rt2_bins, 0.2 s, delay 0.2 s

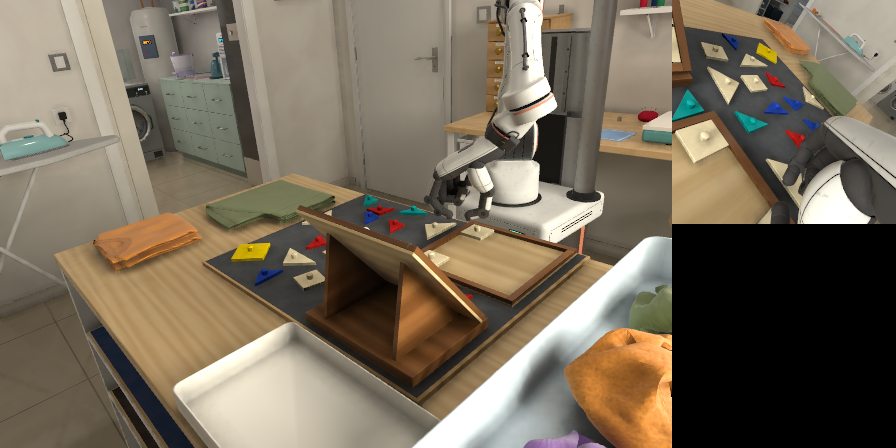R 455 130 57, -1 1 -100, 43 -90 -1, 11, tips 25 44 154, 25 90 156, 9 61 105, -14 57 94, -31 55 84. Base. Camera 1250 775 510, -53 -75 -40, -79 61 -10

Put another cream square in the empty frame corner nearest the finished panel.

0 158 109 128 128 129 135 235 128 128 128 128 128 128 128 128 128 128 128 128 128 128 128 128 128 128
